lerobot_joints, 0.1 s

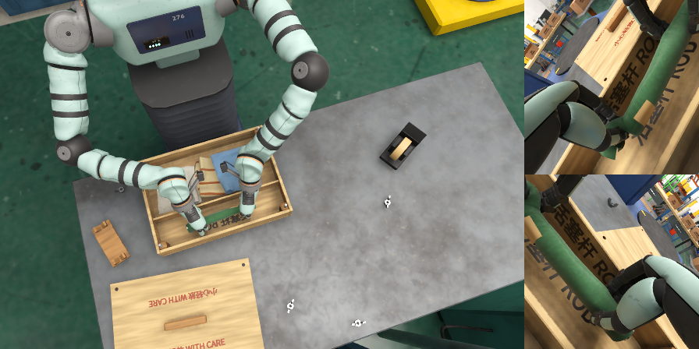R joints 48 31 -53 91 49 -81 75, 532 -79 906, 0 0 -100, 98 19 0, 18, tips 13 19 105, 18 50 105, 3 49 106. L joints 93 33 -118 89 51 -39 105, 533 63 906, 0 0 -100, -94 33 0, 0, tips 14 -31 104, 17 -44 105, 5 -39 106. Torso joints 336. Base. Camera 800 13 2091, -29 11 -95, 31 95 1
{"right_j1.pos": 47.7, "right_j2.pos": 30.6, "right_j3.pos": -53.4, "right_j4.pos": 90.6, "right_j5.pos": 48.6, "right_j6.pos": -80.9, "right_j7.pos": 74.7, "right_grip.pos": 22, "right_thumb_x.pos": 12.8, "right_thumb_y.pos": 19.1, "right_thumb_z.pos": 104.8, "right_index_x.pos": 17.9, "right_index_y.pos": 50.3, "right_index_z.pos": 105.5, "right_middle_x.pos": 3.4, "right_middle_y.pos": 48.5, "right_middle_z.pos": 106.0, "left_j1.pos": 92.7, "left_j2.pos": 33.4, "left_j3.pos": -117.8, "left_j4.pos": 88.9, "left_j5.pos": 51.1, "left_j6.pos": -39.2, "left_j7.pos": 105.3, "left_grip.pos": 0, "left_thumb_x.pos": 14.3, "left_thumb_y.pos": -30.8, "left_thumb_z.pos": 104.0, "left_index_x.pos": 17.1, "left_index_y.pos": -43.9, "left_index_z.pos": 104.7, "left_middle_x.pos": 5.4, "left_middle_y.pos": -38.9, "left_middle_z.pos": 105.9, "t1.pos": 335.8, "forward.pos": 0.0, "left.pos": 0.0, "turn_left.pos": 0.0}

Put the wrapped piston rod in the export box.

{"right_j1.pos": 47.8, "right_j2.pos": 30.4, "right_j3.pos": -53.4, "right_j4.pos": 90.6, "right_j5.pos": 48.7, "right_j6.pos": -81.1, "right_j7.pos": 74.8, "right_grip.pos": 4, "right_thumb_x.pos": 14.4, "right_thumb_y.pos": 39.3, "right_thumb_z.pos": 99.4, "right_index_x.pos": 17.0, "right_index_y.pos": 38.8, "right_index_z.pos": 101.4, "right_middle_x.pos": 3.4, "right_middle_y.pos": 41.1, "right_middle_z.pos": 102.6, "left_j1.pos": 92.6, "left_j2.pos": 33.7, "left_j3.pos": -117.8, "left_j4.pos": 89.2, "left_j5.pos": 50.8, "left_j6.pos": -39.3, "left_j7.pos": 105.4, "left_grip.pos": 0, "left_thumb_x.pos": 14.7, "left_thumb_y.pos": -45.0, "left_thumb_z.pos": 98.6, "left_index_x.pos": 16.6, "left_index_y.pos": -35.9, "left_index_z.pos": 101.3, "left_middle_x.pos": 4.2, "left_middle_y.pos": -32.3, "left_middle_z.pos": 101.9, "t1.pos": 335.9, "forward.pos": 0.0, "left.pos": 0.1, "turn_left.pos": 0.0}
